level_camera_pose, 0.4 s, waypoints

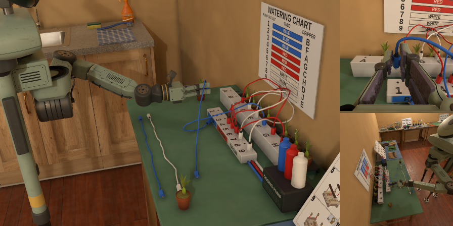R 103 588 1422, 99 -1 14, 14 -6 -99, 13. Base. Camera 720, -3 44 90, 100 6 0
R526647606599499514514494401013 B500500500

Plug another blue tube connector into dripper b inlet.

R529651609592518534534499406000
